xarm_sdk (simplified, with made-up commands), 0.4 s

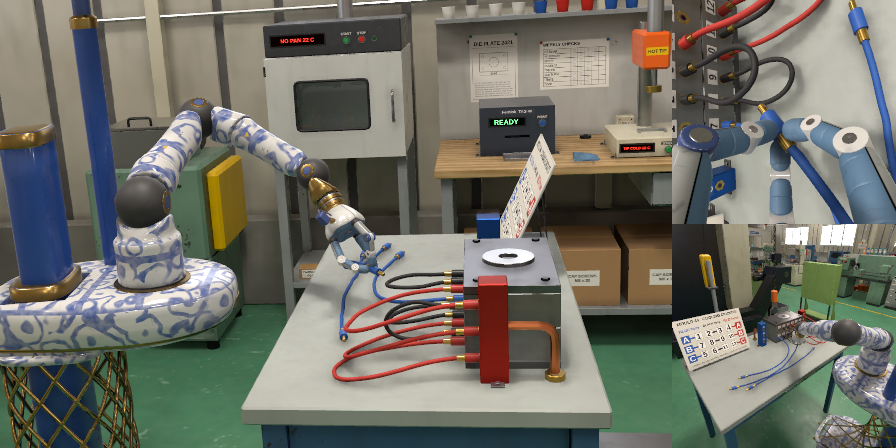R 516 36 952, 45 -54 -71, -47 54 -70, 9, tips 0 -15 142, 10 2 143, -12 3 144. Base. Camera 535 -1761 1525, -4 97 -26, 100 3 -6
arm.set_servo_cartesian([516.4, 35.5, 951.6, -135.3, -0.5, -139.5])
arm.set_gripper_position(51)
arm.move_thumb(0.0, -15.0, 142.2)
arm.move_index(9.5, 1.9, 143.4)
arm.move_middle(-11.8, 3.0, 143.9)
base.move(0.0, 0.0, 0.0)

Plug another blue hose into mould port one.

arm.set_servo_cartesian([522.4, 34.1, 982.0, -141.9, -0.6, -123.9])
arm.set_gripper_position(40)
arm.move_thumb(0.0, -9.0, 139.2)
arm.move_index(-12.4, -3.5, 129.3)
arm.move_middle(12.2, -4.1, 128.9)
